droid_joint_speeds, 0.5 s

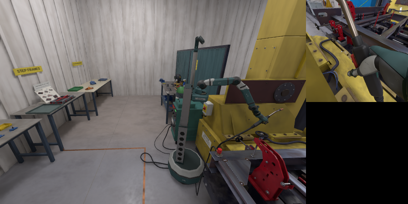R joints 4 71 76 -8 54, 767 -10 1074, 29 47 -83, 71 -69 -14, 13, tips 20 26 128, 29 69 124, 5 40 102. Torso joints 976. Base. Camera -58 -1537 1804, -29 88 -37, 95 31 0

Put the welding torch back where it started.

[0.00, 0.00, 0.00, 0.00, 0.00, 1.00, 0.000, 0.000, 0.000, 0.000, 0.000, 0.000, 0.000, 0.000, 0.000, 0.000, 0.000, 0.000, 0.000]
